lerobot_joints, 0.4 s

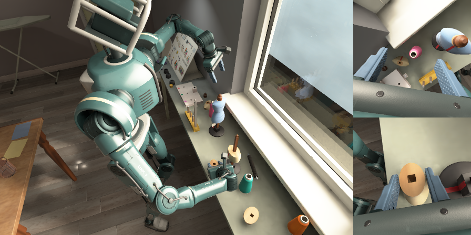R joints 40 24 -70 64 -73 64 -99, 397 -22 29, -31 72 -62, 92 40 1, 43. L joints 101 82 -95 136 -104 86 30, 375 324 335, 33 10 -94, -36 -90 -22, 80. Torso joints 485. Base. Camera 391 -597 941, -20 68 -71, 98 20 -8
{"right_j1.pos": 39.9, "right_j2.pos": 23.8, "right_j3.pos": -70.2, "right_j4.pos": 64.2, "right_j5.pos": -73.1, "right_j6.pos": 63.7, "right_j7.pos": -98.7, "right_grip.pos": 39, "left_j1.pos": 101.4, "left_j2.pos": 81.9, "left_j3.pos": -95.1, "left_j4.pos": 135.6, "left_j5.pos": -103.6, "left_j6.pos": 86.2, "left_j7.pos": 30.2, "left_grip.pos": 73, "t1.pos": 485.4, "forward.pos": 0.0, "left.pos": 0.0, "turn_left.pos": 0.0}

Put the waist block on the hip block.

{"right_j1.pos": 40.3, "right_j2.pos": 24.5, "right_j3.pos": -70.0, "right_j4.pos": 64.7, "right_j5.pos": -72.9, "right_j6.pos": 64.2, "right_j7.pos": -98.5, "right_grip.pos": 30, "left_j1.pos": 101.4, "left_j2.pos": 81.9, "left_j3.pos": -95.1, "left_j4.pos": 135.6, "left_j5.pos": -103.6, "left_j6.pos": 86.2, "left_j7.pos": 30.3, "left_grip.pos": 73, "t1.pos": 485.5, "forward.pos": -0.2, "left.pos": 0.0, "turn_left.pos": 0.0}
